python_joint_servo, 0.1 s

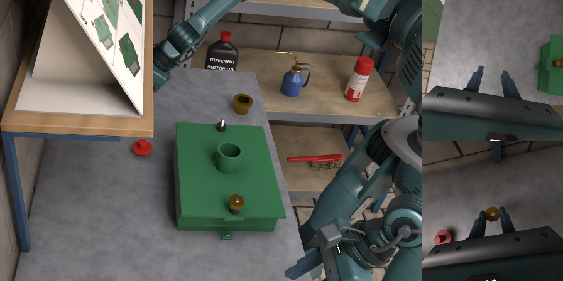R joints 59 80 -83 92 -130 40 58, 497 -541 58, 54 -25 -80, -41 -91 0, 29. L joints 98 44 -110 105 72 -47 -142, 540 131 153, 45 -29 -85, -53 -85 1, 40. Torso joints 409. Base. Camera 974 374 819, -49 -58 -65, -83 55 14
right.servo_j([1.022, 1.400, -1.452, 1.605, -2.271, 0.706, 1.013])
right.gripper.move(0.029)
left.servo_j([1.712, 0.768, -1.928, 1.836, 1.260, -0.813, -2.482])
left.gripper.move(0.040)
torso.move(0.409)
base.move(0.000, 0.000, 0.000)

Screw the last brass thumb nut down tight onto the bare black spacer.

right.servo_j([1.013, 1.510, -1.449, 1.761, -2.229, 0.675, 0.917])
right.gripper.move(0.021)
left.servo_j([1.712, 0.768, -1.928, 1.837, 1.260, -0.813, -2.481])
